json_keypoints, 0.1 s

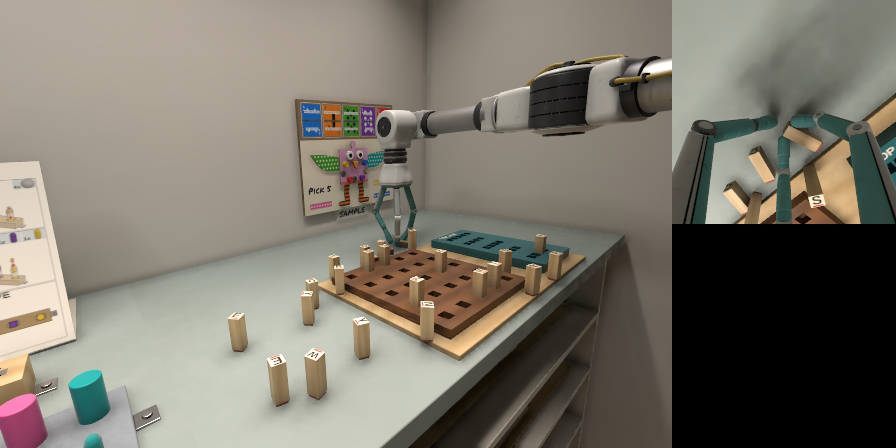R 779 -277 16, 0 0 -100, -94 -34 0, 19, tips 0 -15 199, 14 8 199, -14 8 199. Base. Camera 183 303 258, 81 -53 -23, -56 -83 -5
{"arm": {"points": [779.9, -276.9, 136.0, 797.8, -270.5, 15.9, 761.1, -283.7, 16.1], "thumb": [0.0, -15.4, 199.2], "index": [13.6, 7.9, 199.2], "middle": [-14.4, 8.1, 199.1]}, "base": [0.0, 0.0, 0.000]}

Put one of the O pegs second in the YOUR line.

{"arm": {"points": [780.5, -277.5, 133.7, 796.4, -271.9, 13.7, 763.9, -283.6, 13.8], "thumb": [0.0, -14.9, 199.2], "index": [10.7, 6.0, 199.2], "middle": [-12.3, 6.9, 199.1]}, "base": [0.1, 0.1, 0.000]}
